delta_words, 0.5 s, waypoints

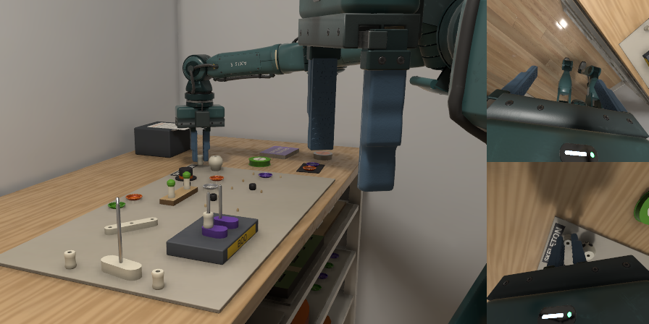R -102 280 1218, -1 100 0, 97 1 24, 15. L 73 80 368, 0 100 0, -14 0 99, 110. Base. Camera 1165, 0 24 97, 100 0 0

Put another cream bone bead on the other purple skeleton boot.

R right 12 up 52 near 82 tipaway 0 close 6 L right 0 B500500500
